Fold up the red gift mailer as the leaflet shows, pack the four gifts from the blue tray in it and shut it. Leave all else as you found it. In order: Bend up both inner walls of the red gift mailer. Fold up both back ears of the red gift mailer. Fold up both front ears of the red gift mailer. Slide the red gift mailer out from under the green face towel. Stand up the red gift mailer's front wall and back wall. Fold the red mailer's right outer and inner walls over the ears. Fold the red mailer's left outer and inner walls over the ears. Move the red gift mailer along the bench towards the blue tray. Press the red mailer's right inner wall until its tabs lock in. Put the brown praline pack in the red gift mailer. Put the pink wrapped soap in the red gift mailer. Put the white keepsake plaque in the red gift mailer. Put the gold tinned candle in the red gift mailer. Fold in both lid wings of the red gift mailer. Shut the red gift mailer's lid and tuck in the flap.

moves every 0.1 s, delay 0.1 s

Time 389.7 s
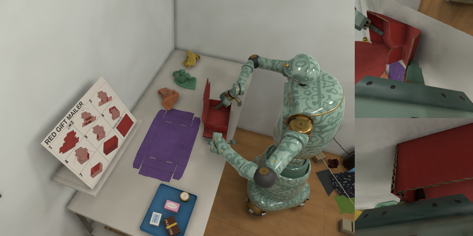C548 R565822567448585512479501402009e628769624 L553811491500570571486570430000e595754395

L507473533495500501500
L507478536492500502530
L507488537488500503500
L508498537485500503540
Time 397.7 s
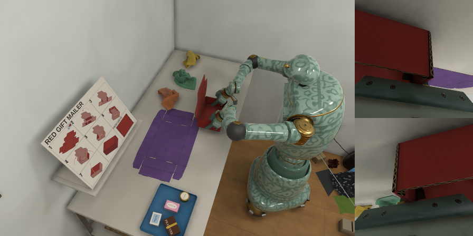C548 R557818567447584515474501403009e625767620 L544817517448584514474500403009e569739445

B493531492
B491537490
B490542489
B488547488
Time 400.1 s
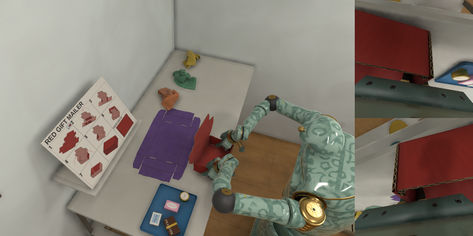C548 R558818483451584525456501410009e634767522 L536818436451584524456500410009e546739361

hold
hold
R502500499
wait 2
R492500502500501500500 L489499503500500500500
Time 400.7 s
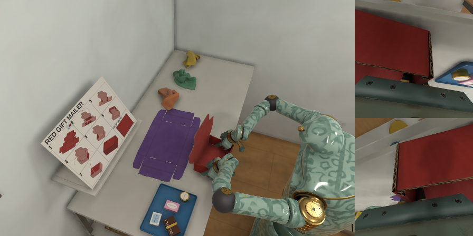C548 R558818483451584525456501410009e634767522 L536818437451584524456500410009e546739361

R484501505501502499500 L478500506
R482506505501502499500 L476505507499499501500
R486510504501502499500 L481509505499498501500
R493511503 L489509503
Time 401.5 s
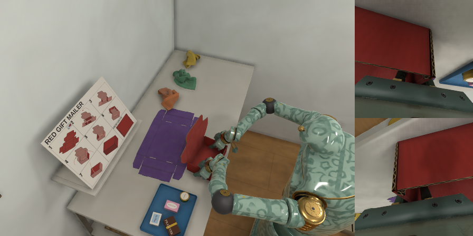C548 R550822485453584526454502411030e630769518 L526821440451584525454500411030e546743361

hold
hold
R504481501498500497500 L503479497498500496500
R507460501495499494500 L506459494496500492505
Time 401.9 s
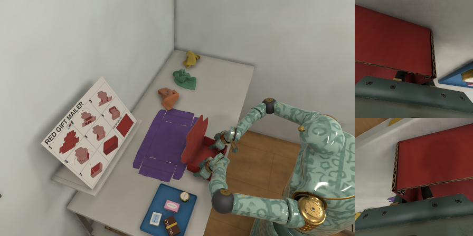C548 R550822485453584527454502411030e630769518 L526822440451584524455499411030e546743362

R509449503494499493500 L506451491496503492500
R511456505494499492500 L503459487495506493509e503473482
R512469510496499494500 L497474484496510495500e502483479
R513481514497500495500 L492487481496513496513e500496475
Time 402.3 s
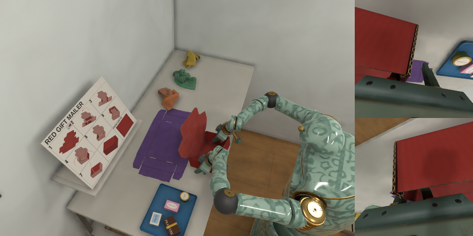C548 R553805486461590520455500411030e631758521 L528805436461590521451499413044e547732356

R515489518498500496500 L488496478496516498500e499505471
R516491524499500496500 L484499473496517499506e500507466
R501499500500500500500 L501499500500500500500
R501499500 L501500499500501500500
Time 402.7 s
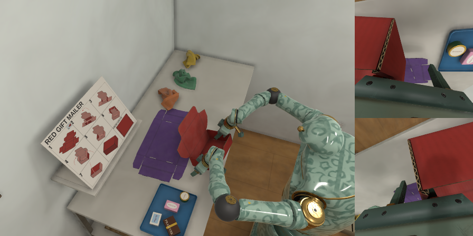C548 R557800488466592518455501411038e632754523 L526801433468592523438498422077e547730351

hold
R502498502498499501500
R502499503 L499500496501502499497
hold
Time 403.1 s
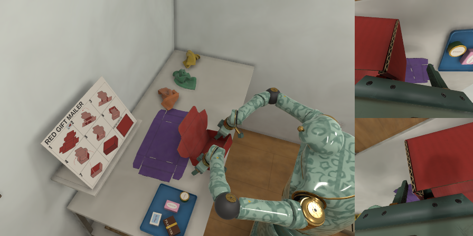C548 R557800487466592518455501411032e631754523 L527801434468592522438497422071e547730351

R500503504500499502500 L497503496501501502510
R497511505502498507500 L495510495504500507500
R495519505504498512500 L494517495506499511490
R493522504506498514500 L495519496507499513500
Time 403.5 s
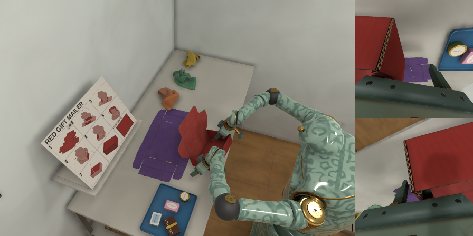C548 R556802487462591519455500411031e632756523 L526803433464590524438496421082e547732350

R493521505506497514500 L495519496506499514500
R494520506506497514507 L494520494506499514500
R496520506505498512500 L495519495506499511500
R498519505503498507500 L496519495504500506500
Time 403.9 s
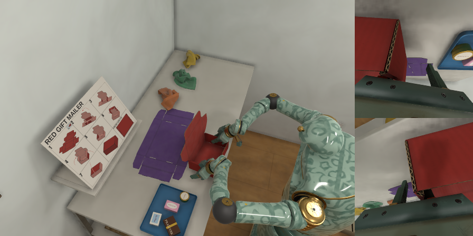C548 R552812487444579525458499409033e636768523 L524812433445578530442491419068e545741350

R499516505 L496517495
R500513505500499501500 L497514495e500507497
R502509506 L498509496
hold
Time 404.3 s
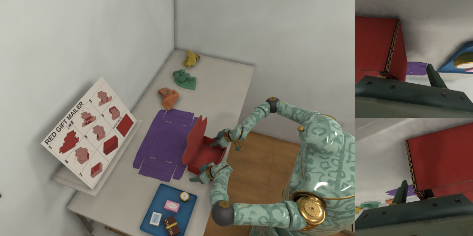C548 R551818487440576526459499409033e637771522 L523818433442575532443491418068e545745351

L499503495
hold
hold
R499500501 L501502500
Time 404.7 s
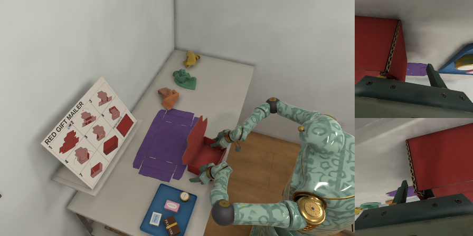C548 R551819487440576526459498409033e637772522 L523818433442575532443491418068e545745351

R497496497 L503498503
R497483497 L503485503500502501500
R499469499 L502470502500501500500
R503466500498501497500 L503466499499499496500
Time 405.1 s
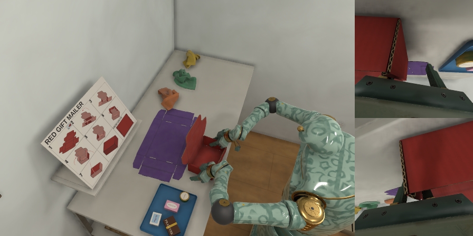C548 R550815486440576525459498409030e636771522 L524815434442575532443491419066e545744352

R506471499496501492500e493476503 L505470498498496492500
R507476498494501488500 L507476498497494487500
R508479498493502485500 L509479497496493483500e504476503
R509480497493502484500 L510481497495493482500
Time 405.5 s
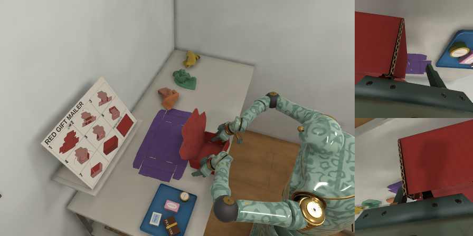C548 R552803486450584521458498409030e634762523 L526803433452583526447496415066e546734350

R509482497493502485500 L510482497495493484500
R507488498495501490500 L507488498497495489500
R504494499498500495500 L503494499
hold
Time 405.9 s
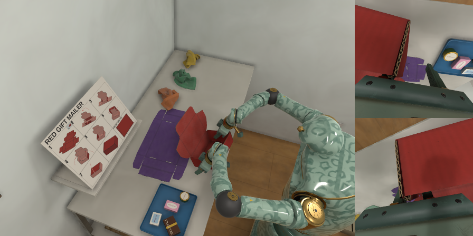C548 R555797485466593515456498410030e630754522 L529797433467593518454501411066e548727352

hold
hold
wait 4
R497508502504500507500 L497508499503500506500
R494516502508500513500 L494517499506499513500
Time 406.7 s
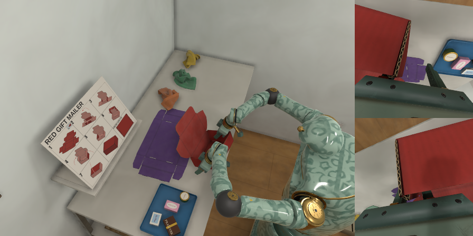C548 R555797485465593516456499410030e630753522 L529797433466592519454501411066e548727352

R493520501509499516500 L494521499508499516500
R493518501509499517500 L495519500509499517500
R495518501509499517500 L496519499510500517500
R495518500509499516500 L496519499509500516500
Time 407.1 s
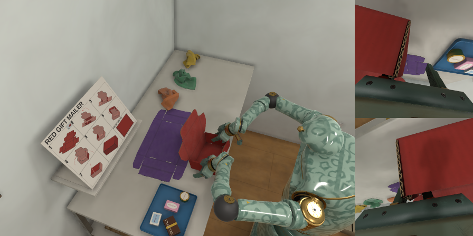C548 R552806485446580526457500410030e633762523 L527806433447580528455501411066e546733351

R496517500508499513500 L497518499507500513500
R497517500505499509500 L497517500505500509500e499519503
R498516501503500505500 L498517500503500505500e499514503
R498515501 L499514501501500502468e500510505
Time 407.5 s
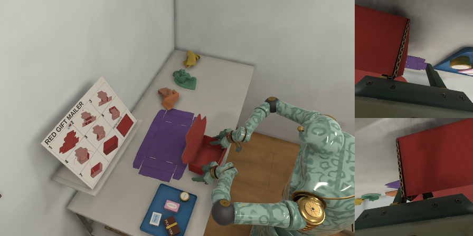C548 R550813485433568531458501409030e635770522 L525813433435568534455501411066e545743351

R499510500 L504507507e500505511
L508499513499500501460
L509498514498500500465
L507500512499500500500
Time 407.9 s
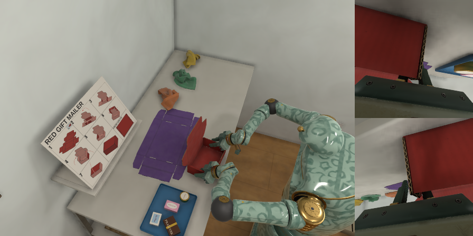C548 R549816485433567532458501409031e635773521 L527816436434567534455500411010e545745355

L504502507
L502503502
L501503500
L501504500
hold
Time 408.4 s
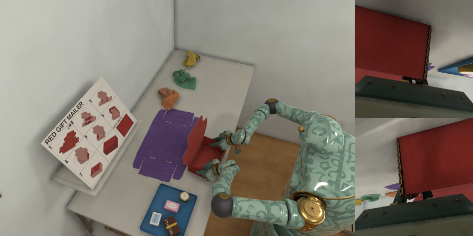C548 R550816485433567532458501409030e636773521 L528816439433567533455499411009e545746359

hold
R499502500497501493493
R498505500494502487486
R498505500492503484500
R499505500492502484483
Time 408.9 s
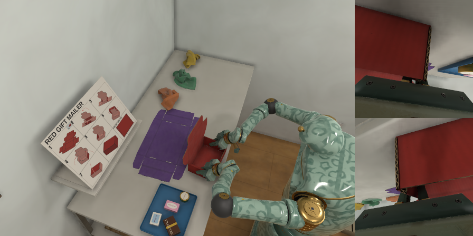C548 R549817485442576529456501410016e634771520 L528816439433567533455499411009e545746359

R499504501496501489500
R500505501500501494500
hold
hold
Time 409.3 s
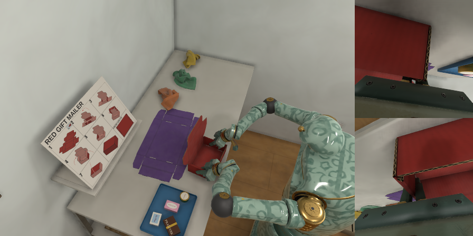C548 R549818485450583525457501410008e631769519 L528816439433567532456499410009e545746360

R500503502
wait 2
R500504501502502497507
R499505501
R499508501
R499511501501501499507
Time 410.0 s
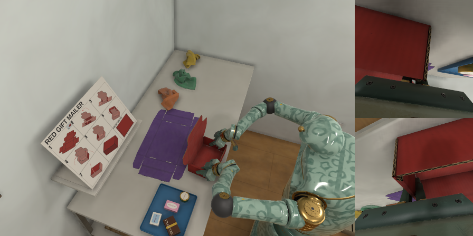C548 R549818485451583526456502410010e631769519 L528816439433567533456499410009e545746359

R499515501
R500516501501502499500e497503497
R500513501e497502497
R500511501501502499507
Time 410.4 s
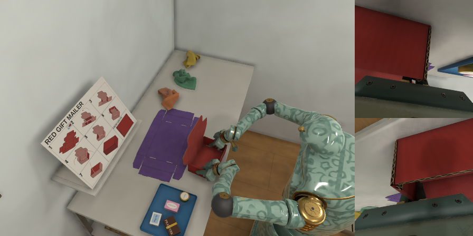C548 R549821486451584526456502410010e631770518 L528816439433567533456499410009e545746359

hold
hold
R500508501502501499500
hold
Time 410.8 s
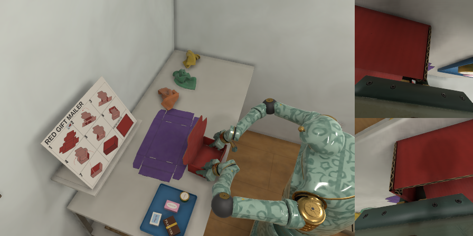C548 R549822486452584525456502410010e631770518 L528816439433567533456499410009e545746359

hold
R500507501501501500490
R500506501
hold
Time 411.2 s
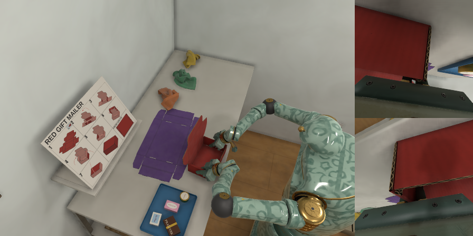C548 R549822486452584525456502410009e631770518 L528816439433567533456499410009e545746359

R500505501
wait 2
R500505501502502499507
R500506501503502499500
R500508502505502498500
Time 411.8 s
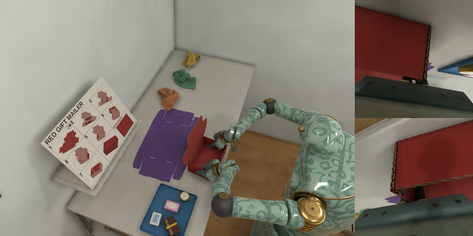C548 R549822485451584524457501410009e631770519 L528816439433567533456499410009e545746359

R500511502506502497500
R501513502507502497507
R501516502507502497500
R500516502505502498507
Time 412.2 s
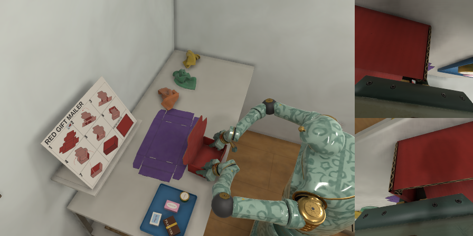C548 R549822486453584528456506410012e630770517 L528816439433567533456499410009e545746359

R500515502504502498510
R500514501504502499504
hold
R499512501
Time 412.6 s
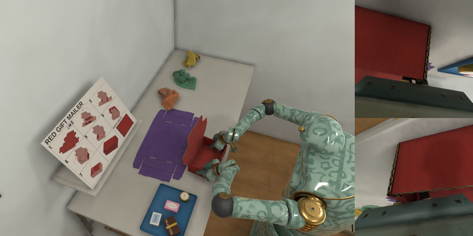C548 R549823486455584530457509410017e629770517 L528816439433567533456499410009e545746359

hold
hold
R498505499501501502508
R498499498499501503516
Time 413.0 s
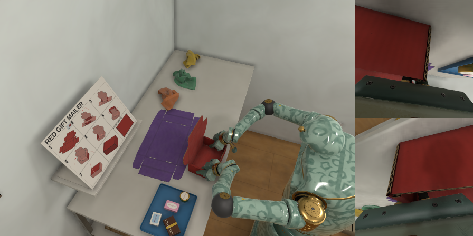C548 R549823486456585530457509410017e628770517 L528816439433567533456499410009e545746359

R497493497498501504500
R497489498498501504500
R498490498
hold
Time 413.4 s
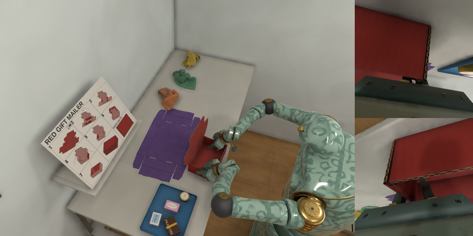C548 R549820485453584527456504410033e629769517 L528816439433567533456500410009e545746359

hold
R500500500
R500500500
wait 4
R499501500
hold
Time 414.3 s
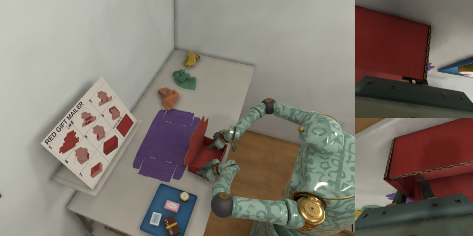C548 R548819485453584527456504411033e629769517 L528816439433567533455499410009e545746359

hold
hold
L501504500500500499523
hold
hold
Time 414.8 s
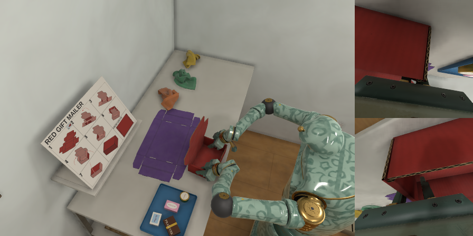C548 R548819485453584527456504411033e629769517 L528817439434567533456500410026e545746359

hold
R502493500499500500500 L499496499498500497500
R505482500497500498500 L500485498495500491500
R507472500496501497500 L501474498493500486500
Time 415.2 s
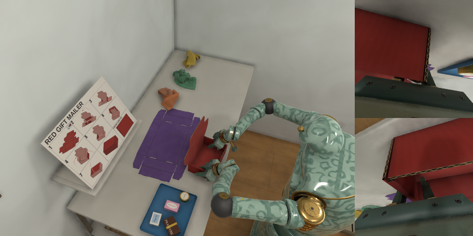C548 R548819485453584527456504411033e629769518 L528817439435569532456500410032e545745359

R508468500496501496500 L503471498492500484500
R509470502496500496500 L501473496492499484507e504470497
R511473505496500495500 L499476491493498485500
R516477513496500494497 L493481480495494488529
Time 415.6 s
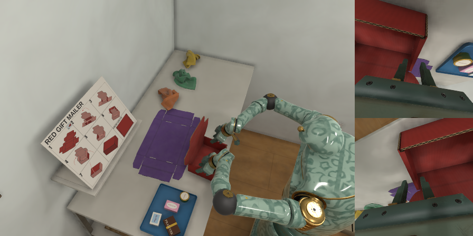C548 R551807485457588522455501411033e630761521 L528806437451584524456500410039e546734357

R523481524496500493500 L485490465498488491500
R527486531496500493500 L478498455499484494525
R527489532496500493500 L476501452499482495500
R525491529497500493500 L476501452499482495512
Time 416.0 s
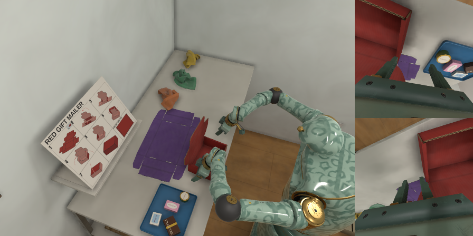C548 R560798494465592517455500411030e638755527 L523801425461591514470502405092e547729348

R521492524497500494500 L477501451500482495500
R516493519498500495500 L477503451500482496500
R512496514 L477503451499482496500e506500474
R510497512499501498500 L477503452499483495500
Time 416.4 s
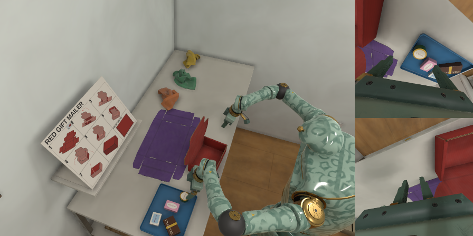C548 R568795504473595513456500410030e646752532 L513802404465594505495503400104e549731334

R510498511499500498500 L477502452499483495500
R509497510499500497500 L478504451499482495500
R508497510 L478503451499482496500
R508497510499500498500 L478503452500482496500
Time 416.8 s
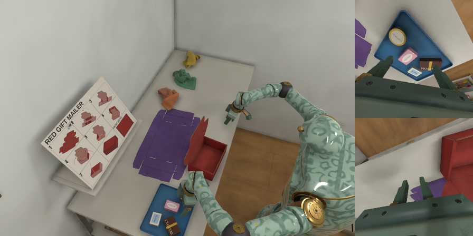C548 R572794509476596512455500410030e650751533 L504803384472596496520502402104e552732324

R509497510499500498500 L478503453500483496500
R507498507 L483503463499487496500
R504499504 L491501481499493498500
L498499495
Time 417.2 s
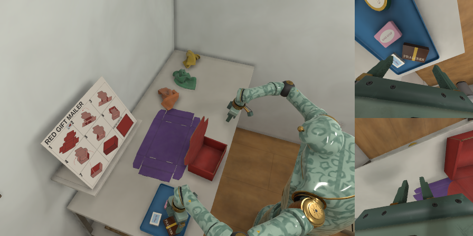C548 R575793513478597511455500410030e653751535 L495805366480597490543500410104e554734319

hold
hold
L500500500
hold
hold
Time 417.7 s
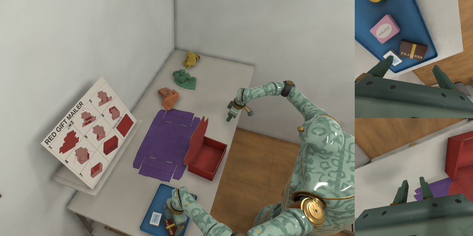C548 R575793514478597511455500411030e654751535 L495805364480597489544499410104e554734319

hold
hold
R501499500
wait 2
R500499499
L500503501
L500518504
L500534506e494511510
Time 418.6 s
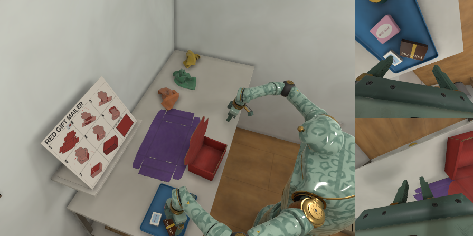C548 R575793513478597511455500411030e654750535 L495806365480597489544499410104e553736320

L500540504e494513510
L501534501
R501499500 L501521499
L501509499
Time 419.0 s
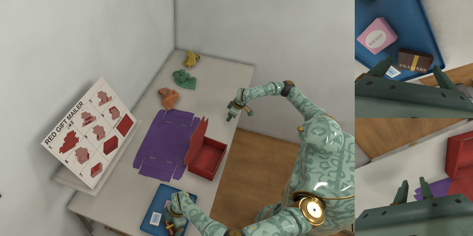C548 R575793513478597511455500411030e653751535 L494820366481597489545499410104e551740323

L501502500
hold
hold
L500499500500500500460
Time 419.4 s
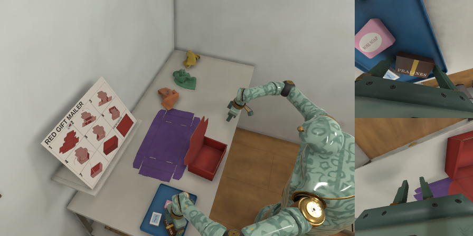C548 R575793514478597511455500411030e654750535 L495823366480597489544499410104e551741323

L500499500500500500460
L500499500500500500460
L501499500500500500490
L501499500500500500490
L501499500500500500490
hold
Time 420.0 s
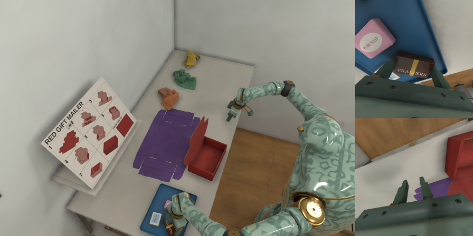C548 R575793514478597511455500411030e654751535 L495823366480597489544499410084e551741323

L500500499
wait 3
L501478500
L502458503500501500500
L507457513500504500500
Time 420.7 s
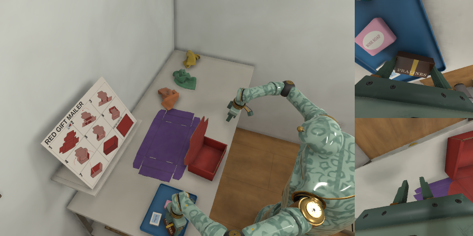C548 R575793513478597511455500410030e654751535 L494817366480597489544499410084e552740322

L514470524500507500500
L521484536500510500500
L526492544500513500500e495490518
L528496547500515500500e494490523
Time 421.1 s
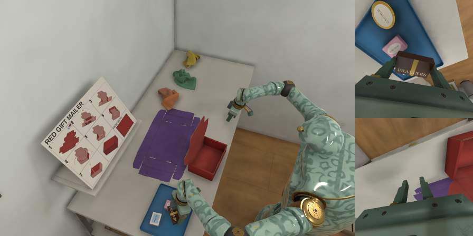C548 R575793513478597511455500411030e654751535 L502807380479597492531499405084e551733325

L528496547501515499500
L528497547501514499500
L529498546500514500500
L529496547500515500500
